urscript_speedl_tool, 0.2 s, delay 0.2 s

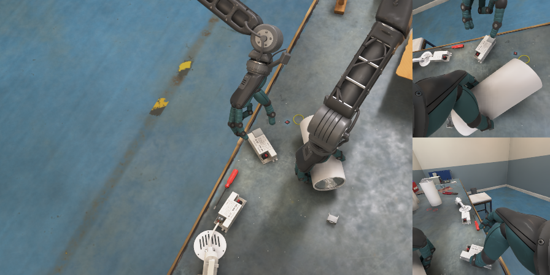R 34 1267 738, 29 79 -55, -89 0 -46, 66, tips 15 7 125, 24 87 126, 6 87 125, -10 40 66. L 198 1302 646, 54 84 6, 84 -54 7, 72, tips 16 -4 125, 21 -91 126, 4 -91 126, -12 -92 121. Base. Camera 1352, -7 87 49, 100 8 0

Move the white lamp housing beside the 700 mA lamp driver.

speedl(in_tool([0.000, 0.000, 0.000, 0.00, 0.00, 0.00]), a=5) # right
rq_move(79) # right
set_thumb([0.000, 0.000, 0.000]) # right
set_index([0.000, 0.000, 0.000]) # right
set_middle([0.000, 0.000, 0.000]) # right
set_ring([0.000, 0.000, 0.000]) # right
speedl(in_tool([0.000, 0.000, 0.000, 0.00, 0.00, 0.00]), a=5) # left
rq_move(103) # left
set_thumb([0.000, 0.000, 0.000]) # left
set_index([0.000, 0.000, 0.000]) # left
set_middle([0.000, 0.000, 0.000]) # left
set_ring([0.000, 0.000, 0.000]) # left
set_base([0.000, 0.000, 0.00])
